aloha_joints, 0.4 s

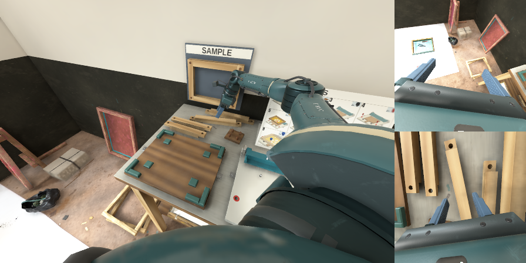R joints 80 63 -89 51 -72 69 -57, 544 -537 74, 26 21 -94, 65 -76 1, 56. L joints -43 67 87 142 -99 90 28, 330 418 320, 75 11 -66, 7 -99 -9, 110. Torso joints 417. Base. Head -37 41. Camera 96 -51 502, 60 -45 -66, -60 -80 0
[-0.748, 1.169, 1.510, 2.479, -1.732, 1.565, 0.495, 1.00, 1.395, 1.108, -1.549, 0.890, -1.258, 1.211, -1.002, 0.51, 0.417, 0.000, 0.000, 0.000, -0.649, 0.719]

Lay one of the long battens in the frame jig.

[-0.748, 1.168, 1.509, 2.479, -1.732, 1.564, 0.494, 1.00, 1.297, 1.033, -1.541, 0.798, -1.226, 1.130, -1.054, 0.51, 0.417, 0.000, 0.000, 0.000, -0.648, 0.719]
